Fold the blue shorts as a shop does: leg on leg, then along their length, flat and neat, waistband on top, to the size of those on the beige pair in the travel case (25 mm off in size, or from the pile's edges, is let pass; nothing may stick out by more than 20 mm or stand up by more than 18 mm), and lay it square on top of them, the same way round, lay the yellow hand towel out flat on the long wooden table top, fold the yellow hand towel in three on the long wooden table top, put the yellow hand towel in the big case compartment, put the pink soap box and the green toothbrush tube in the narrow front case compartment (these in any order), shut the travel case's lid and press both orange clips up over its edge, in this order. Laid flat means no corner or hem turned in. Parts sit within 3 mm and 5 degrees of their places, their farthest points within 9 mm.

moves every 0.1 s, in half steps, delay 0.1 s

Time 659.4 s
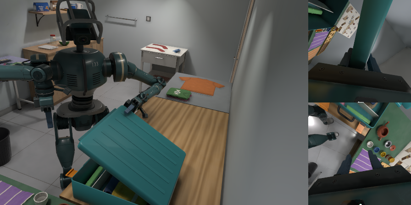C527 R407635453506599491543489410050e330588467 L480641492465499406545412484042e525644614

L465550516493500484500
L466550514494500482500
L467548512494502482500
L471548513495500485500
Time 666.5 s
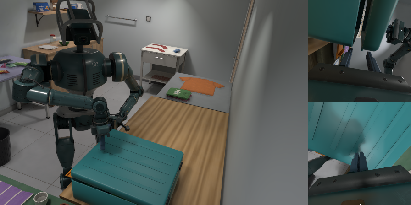C527 R460672465506599488543486411000e384602462 L450682506465503406499400497041e488666629

R512512500
R504504500
hold
hold
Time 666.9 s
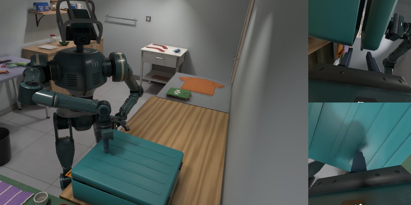C527 R463676465506599488543486411000e387605463 L450682506465503406499400497041e488666629

hold
R500506500
R500512500
R500516500
R500516500
R500514500
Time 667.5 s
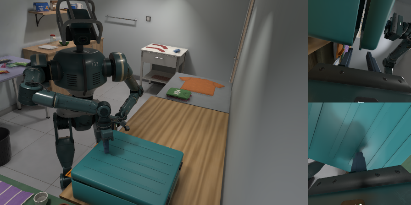C527 R463677465506599487543486411000e387605463 L450682506465503406499400498041e488666629

R500514500
R500514500
R500514500
R501514498
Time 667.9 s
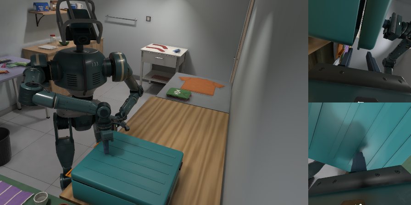C527 R463678465506599487543486411000e387606463 L450682506465503406499400498041e488666629

R501514498
R501514498
R501514498
R501514498
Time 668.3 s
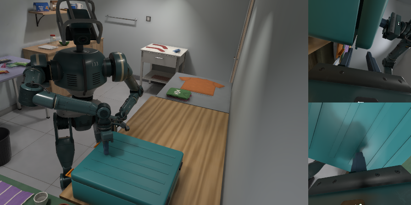C527 R463679465506599488543486411000e387606463 L450682506465503406499400498041e488666629

R503514499
R503514499
R503514499
R503514499
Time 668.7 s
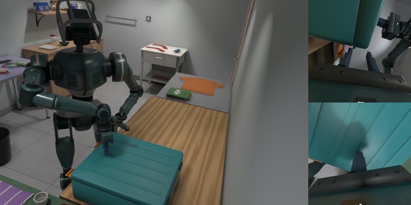C527 R463680465506599488543486411000e387607463 L450682506465503406499400498041e488666629

R503516499
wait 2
L503504507503500499495
R503518499 L504506516505500499500
L503514523508500498500
L500522523509500496495
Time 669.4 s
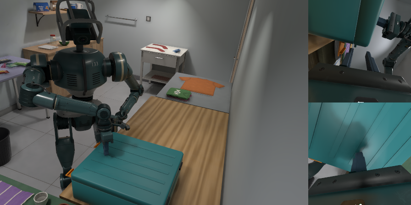C527 R463680465506599487543486411000e387607463 L450683509465505406498400495036e489665630

L496534518515500495500
L490542513519500493495
L486550508520502494500
L487556506519500493495
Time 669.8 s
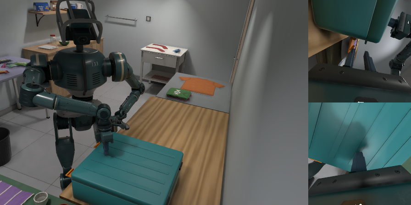C527 R463680465506599487543486411000e387607463 L448690513466517408494401485026e491662632

L486560503518500494500
L484556500515500495495
L486540492511500497500
L489522484507500497495
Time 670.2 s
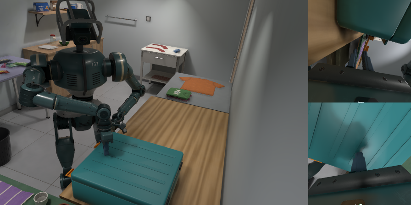C527 R463680465506599487543486411000e387607463 L445702513466528410490404474016e492664629

L489512472
L486506466502500501497e499524467
L488504467502500501500e498522468
L491502473502500501497e501516472
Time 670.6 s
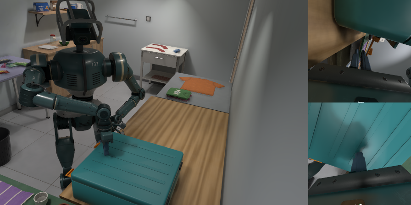C527 R463680465506599487543486411000e387607463 L442704507467530411489405472007e492669623

L496500484e502508482
L500500493e501504494
Le501502498
hold
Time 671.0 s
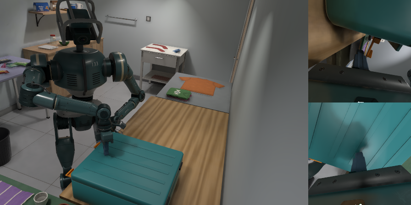C527 R463680465506599487543486411000e387607463 L441704505467531411489405471000e492671620

hold
L499496497498500499500
L499490497497500501500
L499482497496500502500
L499478497493500503500
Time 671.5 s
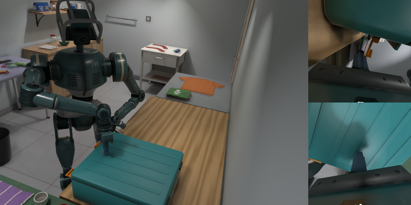C527 R463680465506599487543486411000e387607463 L441703505467530410489405472000e491671620

L498474499491500504500
L498474499491500504500
L500474500491500504500
L503474499491500504500
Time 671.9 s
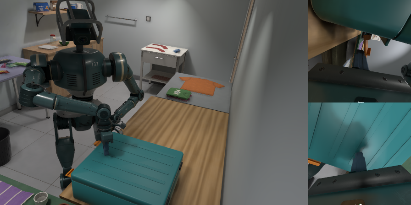C527 R463680465506599487543486411000e387607463 L441698505466524409492403478000e490670622

L504476498491500504500
L505476496491500504500
L508476495491500504500
L510476495492500502500
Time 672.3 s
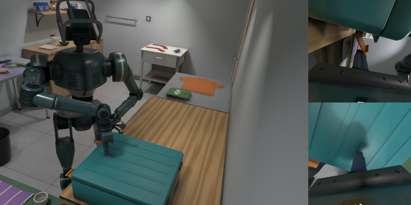C527 R463680465506599487543486411000e387607463 L441693505466517408494401484000e488670624

L513478494492500502500
L516482493493500503500
L515486495495500504500
L512490496496500502500
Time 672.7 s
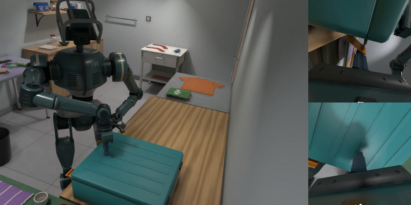C527 R463680465506599487543486411000e387607463 L443688504465511407496401490000e488669625

L507496497
hold
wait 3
L504502498
hold
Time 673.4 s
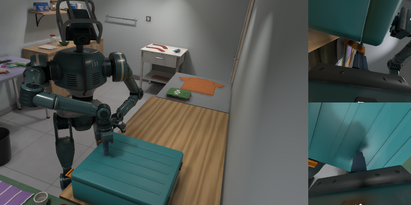C527 R463680465506599487543486411000e387607463 L445686504465509407497400492000e488669625

hold
hold
L502502497
L505502496
L508500495499500502500
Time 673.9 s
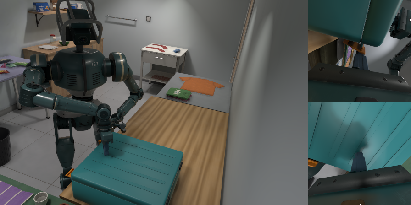C527 R463680465506599487543486411000e387607463 L445686503465509407497400492000e489669625

L510498495
L510498495497500501500
L510498495
L509498496
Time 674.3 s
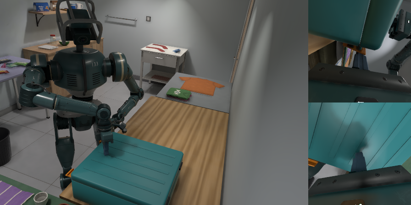C527 R463680465506599487543486411000e387607463 L446686503465507407497400493000e489669624

L509498496
L509500496499500502500
L509500496
L510502495
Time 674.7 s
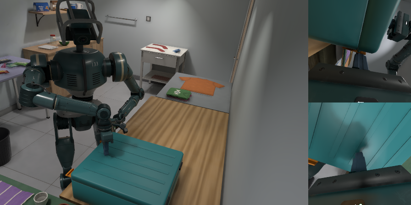C527 R463680465506599487543486411000e387607463 L448686502465507407498400494000e490669624

L511502493498500499500
L510502495
L511504493
L513504494
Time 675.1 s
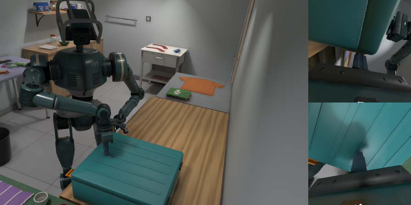C527 R463680465506599487543486411000e387607463 L448685502464505407498400495000e491669624

L514504492500498500500
hold
R503520499
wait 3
L514504492500498500500
hold
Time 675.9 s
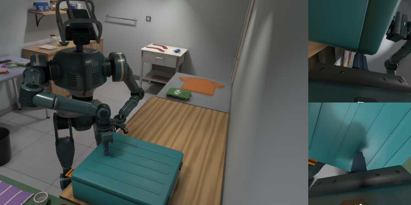C527 R463680465507599487543486411000e387607463 L448685502464505407498400496000e490669624

Le492502502
hold
L508502495505498499500
L498500499509498496500
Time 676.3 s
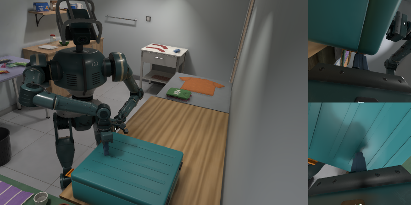C527 R463680465506599487543486411000e388607463 L448685502464504407498400496000e489669624

L486494503512498496500
L474488505515498495500
R503518499 L472486499520494494500e551496459
L473484491525488494500e548506440
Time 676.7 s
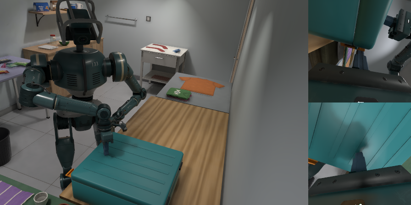C527 R463680465506599487543486411000e388607463 L446684503465511407496401489000e495668622

L474480482527484493500
L470482472530484493500e501538407
L471492463529484494500e479548396
L472502455526480495500e458548392
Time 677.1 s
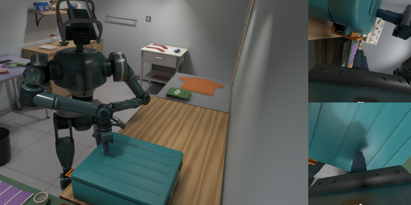C527 R463680465506599487543486411000e387607463 L439680500476532408492405469000e501672607

L471510445523474497500e431548395
L467514435520472498500e412542399
L465522427519472500500e404532404
L465524427517472499500e413516405
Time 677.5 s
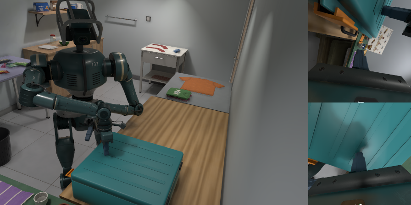C527 R463680465506599487543486411000e387607463 L432681488492547412497412453000e488682585

L467528431514474499500e425504416
L470532435509478501500e441496429
L470540437504482500500e458490435
L471548440502484501500e471486436
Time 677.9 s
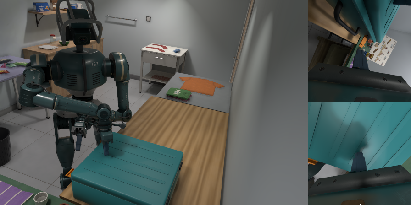C527 R463680465506599487543486411000e387607463 L425687474508555417506417445000e471683568

L473552444502486501500e475482440
L475554449502488501500e479478443
L482546461502490501500e485480451
L493528477502494501500e492488471
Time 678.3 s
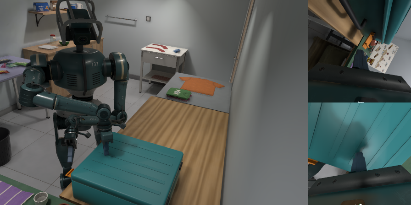C527 R463680465506599487543486411000e387607463 L419697462517556419512417445000e465680555

hold
L501502498
L501502498
hold
L503504499
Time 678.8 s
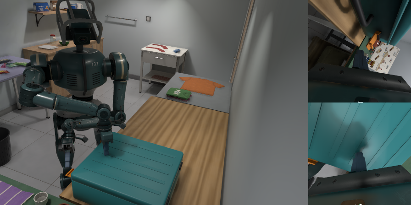C527 R463680465506599487543486411000e387607463 L417700460519557420514418445000e464678551

L504506500502502501500
L509510501504502500500
L513514498509504501500
L514516497511504502500
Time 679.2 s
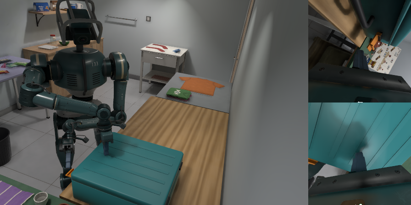C527 R463680465506599487543486411000e387607463 L418702460518559421513419443000e465678551

L513516494508504502500
L512516491506502501500
L511516486
L507512481
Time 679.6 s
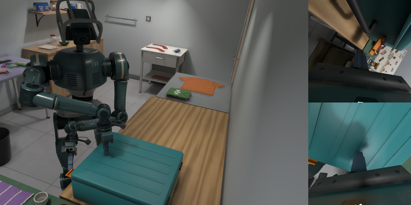C527 R463680465506599487543486411000e387607463 L421705459516563424512422438000e467678551

L504508479
L504506479
L501504479
L499502478
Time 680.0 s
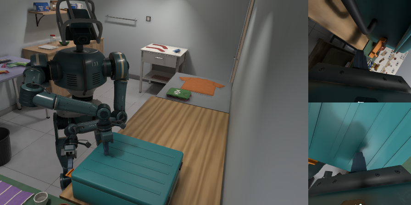C527 R463680465506599487543486411000e387607463 L422706454516563424513423438000e467677549

L499500483
L500500488
hold
hold
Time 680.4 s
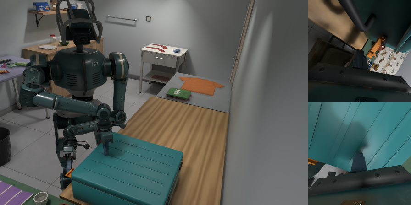C527 R463680465506599487543486411000e387607463 L421706452516563424513423438000e465676547

hold
L501498494
L504492490
L504486486
L505482484
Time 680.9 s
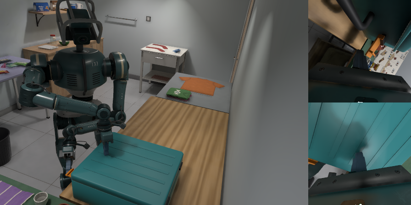C527 R463680465506599487543486411000e387607463 L421705451516563424512423438000e465676546

L506478483
L508478486500500500500
L507478488
L508480491
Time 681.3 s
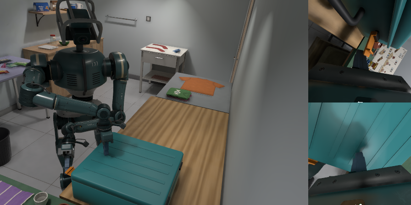C527 R463680465506599487543486411000e387607463 L420700450515563424512423438000e465675544

R503520499 L507478493500500500500
L506478494
L505480496
R503518499 L505478496
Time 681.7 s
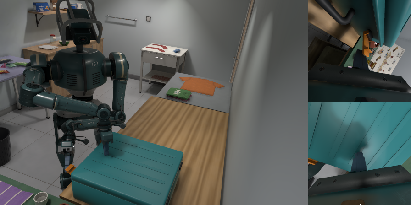C527 R463680465506599487543486411000e387607463 L421696449516563424512422438000e465674543

L507478497
L509480496
L510482495
L513482494
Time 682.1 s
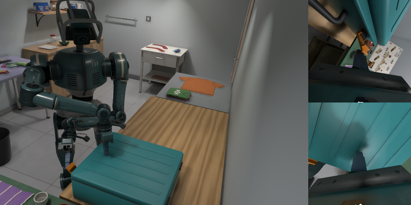C527 R463680465506599487543486411000e387607463 L422691448516563424512422438000e466673542

L512486496
L510490495
hold
hold
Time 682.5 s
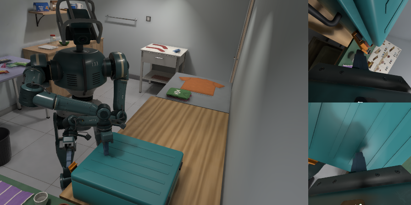C527 R463680465506599487543486411000e387607463 L424688447516563424512422438000e467672541

hold
L503502499
L505500499
L508498498
L509498496
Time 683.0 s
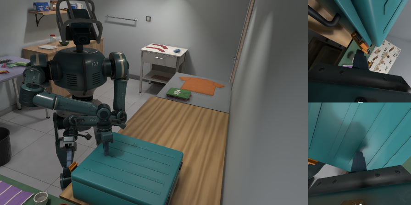C527 R463680465506599487543486411000e387607463 L425688447516563424512422438000e467672541

L510498495
L510498495
L512498496
L511500497
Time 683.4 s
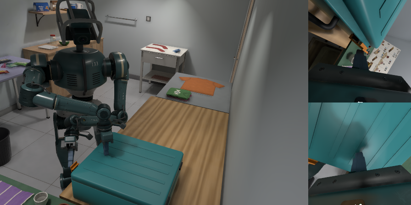C527 R463680465506599487543486411000e387607463 L426687447516563424512422438000e468672541

L509500496
L509502496
L510502495
L512502496
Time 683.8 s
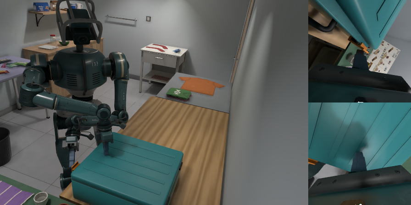C527 R463680465506599487543486411000e387607463 L428687447515563424512422438000e469672541

L513502494
L515502495
L516502493
L518502494
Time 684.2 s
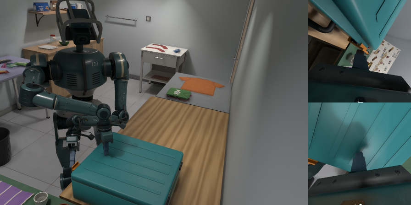C527 R463680465506599487543486411000e387607463 L428687446514563424512423438000e470672541

L519502493
L519504493
L519504493
L520504494
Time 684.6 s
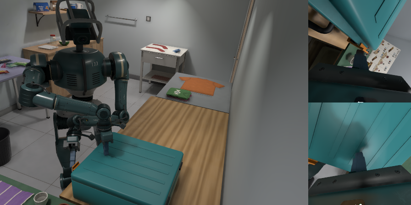C527 R463680465507599487543486411000e387607463 L429686446513563424512423438000e471672541

hold
R501520498 L504502498500500500500
L504502500501498498500
hold
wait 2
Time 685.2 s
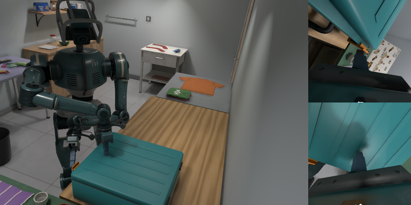C527 R463680465506599487543486411000e387607463 L428686446513563424512423438000e471672541

hold
L507504500500496500500
hold
L507504500501496498500
hold
L507504500501498498500
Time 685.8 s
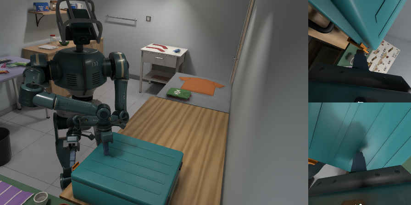C527 R463680465506599487543486411000e387607463 L428686446514563424512422438000e470672541

hold
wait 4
R501512498 L502502504
R500504500 L496500507
R497488501 L491494511
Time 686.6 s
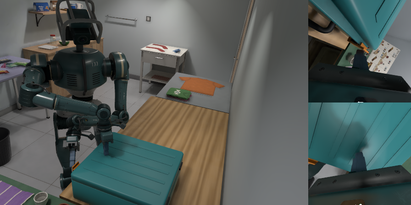C527 R463680465506599488543486411000e387607463 L428687447515563424512422438000e470672541

R497470501500500500510 L482486515500498500507
R498454499500500500509 L483478516
R500444500500500500522 L487472513500498500508
R503436499 L493464515
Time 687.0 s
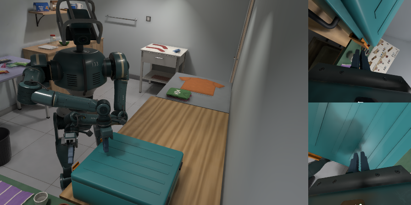C527 R462673465506599488543486411009e386604463 L426683450516563424513423438008e468673541

R504430498500500500527 L496456514500500500517
R502432497 L501456514
R502438497500500500538 L502462513500500500540
R500446496 L503468511500500500533
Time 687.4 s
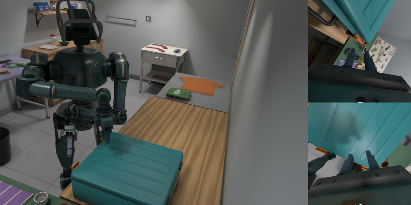C527 R463659464506599488542486411044e385597463 L425674453516563424513422438032e467672540

R499450497500500500540 L504472509500500500540
R498454496500500500539 L504474509500500500540
R499458497500500500540 L504478509500500500540
R499468495500500500534 L502484508500500500540
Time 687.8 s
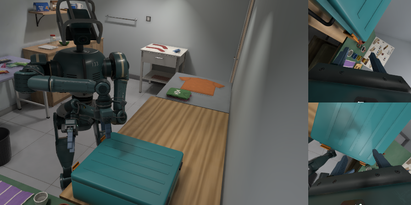C527 R463649464506599488543486411080e385592464 L426668455516563424513422438068e467671539

R499480497 L503490507500500500537
R498490499
hold
hold
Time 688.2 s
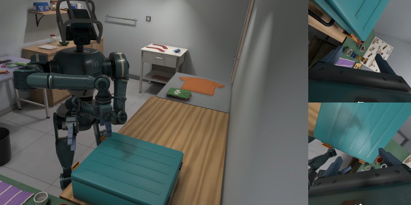C527 R462645463506599488543486411110e384590464 L426666456516563424513422438104e467670538

hold
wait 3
L497500501
hold
hold
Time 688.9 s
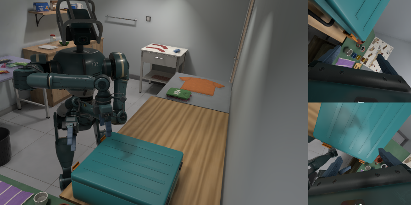C527 R462645463506599488543486411110e384590464 L426666456516563424513422438110e467670538

hold
B498498500
B494494500
B488487499
B481481499
